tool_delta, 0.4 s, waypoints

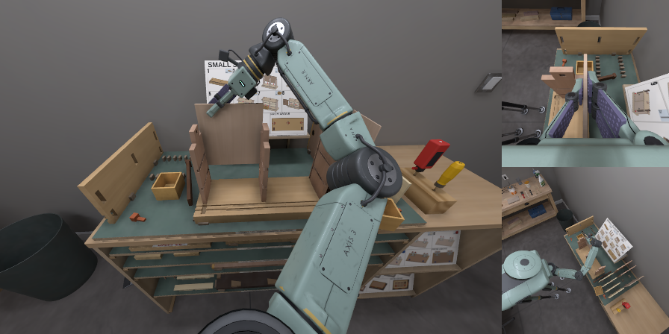R -113 167 498, -75 67 -3, -5 0 100, 5. Base. Camera 509, 0 60 80, 100 0 0

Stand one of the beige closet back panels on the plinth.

R452500542500500500495 B500500500
